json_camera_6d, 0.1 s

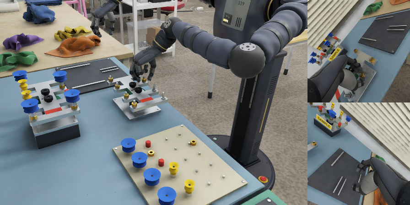R -217 -308 1203, 0 85 52, -87 25 -42, 37, tips 15 21 124, 24 72 125, 6 73 125, -10 40 66, -21 39 59. L -38 -96 1045, -1 85 52, 100 -4 8, 26, tips 15 -26 125, 24 -67 126, 6 -67 125, -10 -41 61, -22 -40 55. Base. Camera 547, 1 -85 -52
{"right": {"position": [-0.217, -0.308, 1.203], "rotation": [0.491, 0.454, -0.744, -0.871, 0.252, -0.421], "gripper": 0.037, "thumb": [0.015, 0.021, 0.124], "index": [0.024, 0.072, 0.125], "middle": [0.006, 0.073, 0.125], "ring": [-0.010, 0.040, 0.066], "little": [-0.021, 0.039, 0.059]}, "left": {"position": [-0.038, -0.096, 1.045], "rotation": [-0.089, -0.522, 0.848, 0.996, -0.041, 0.079], "gripper": 0.026, "thumb": [0.015, -0.026, 0.125], "index": [0.024, -0.067, 0.126], "middle": [0.006, -0.067, 0.125], "ring": [-0.010, -0.041, 0.061], "little": [-0.022, -0.040, 0.055]}, "base": [0.000, 0.000, 0.000]}

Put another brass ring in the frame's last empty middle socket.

{"right": {"position": [-0.217, -0.308, 1.203], "rotation": [0.491, 0.454, -0.744, -0.871, 0.252, -0.421], "gripper": 0.037, "thumb": [0.015, 0.021, 0.124], "index": [0.024, 0.073, 0.125], "middle": [0.006, 0.073, 0.126], "ring": [-0.010, 0.040, 0.066], "little": [-0.021, 0.040, 0.059]}, "left": {"position": [-0.038, -0.096, 1.045], "rotation": [-0.089, -0.522, 0.848, 0.996, -0.041, 0.079], "gripper": 0.027, "thumb": [0.015, -0.025, 0.125], "index": [0.024, -0.068, 0.126], "middle": [0.006, -0.067, 0.125], "ring": [-0.010, -0.040, 0.064], "little": [-0.021, -0.038, 0.058]}, "base": [0.000, 0.000, 0.000]}
